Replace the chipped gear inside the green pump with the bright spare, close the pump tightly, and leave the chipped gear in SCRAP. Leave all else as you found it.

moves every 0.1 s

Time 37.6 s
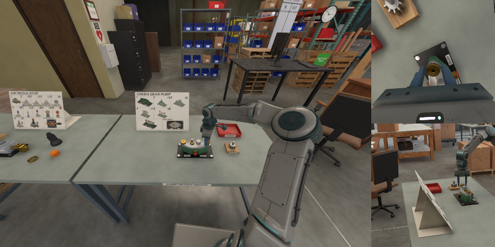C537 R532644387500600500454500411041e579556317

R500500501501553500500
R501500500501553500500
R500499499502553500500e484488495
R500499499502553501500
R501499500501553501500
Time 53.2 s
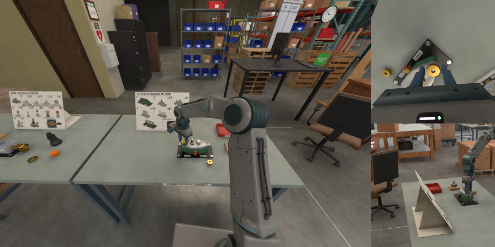C537 R495645387500600500429500571041e542549320

R501500500500482500500
R501500500499460500500
R500500500499449499500
R501500499499446499500e516509508
R501500499498446499500
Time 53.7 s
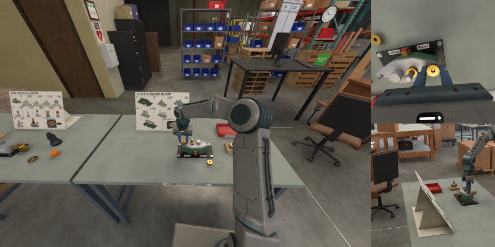C537 R495645387500600501400500503031e547551323

R501501499498446499500
R501501499498446499490
R500501499499447498500e515512510
R500501499499447498500
R500501499499446498500
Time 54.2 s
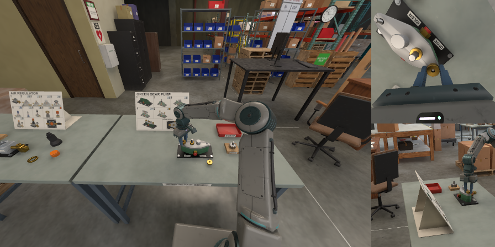C537 R495645387499600500441500419030e555557327

R500501500499446499500
R500501500499446499500e513514509
R500501500499447499500
R500501500499447499500e513516510
R500501500499446499500
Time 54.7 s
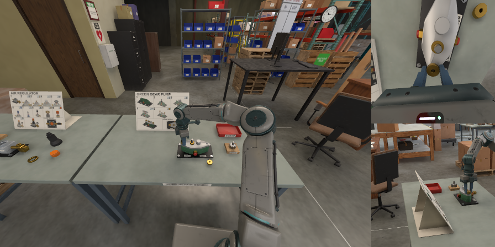C537 R495645387500600500534500406030e561564331

R500501500498446499500
R500501500498447499500e510517509
R499501500498447499500
R499501500499446499500e509518508
R499501500499446499500
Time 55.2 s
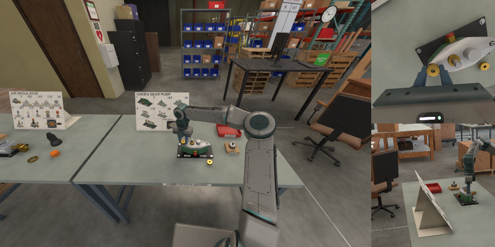C537 R495644387500600501597500475030e566571335

R499502500498447499500
R499502500498450498500e505516508
R499502501499468499500
hold
R499502501500498499500
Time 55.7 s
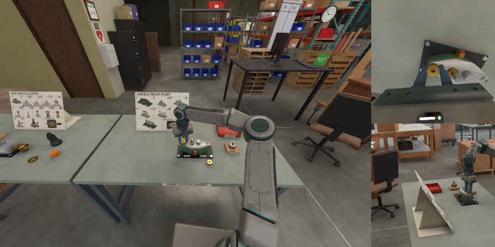C537 R495644387499600500595501531030e569578338

hold
hold
R500500500500500500500
hold
hold
hold
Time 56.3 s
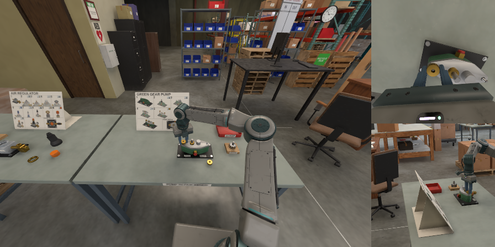C537 R496644387499600500595501532030e569577338

R499501500500502500511
R499501500500506500500
R499501500500523500500
R500500500501541500500
R500500500501551500500e493486494
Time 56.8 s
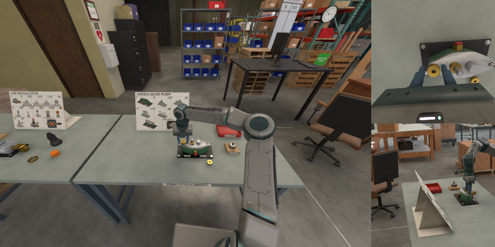C537 R495645387500600500600500492041e567575337

R500500500501553501500
R501500500501553501500
R501499500502553501500e492485493
R500499500501553500500
R500500500501553501500
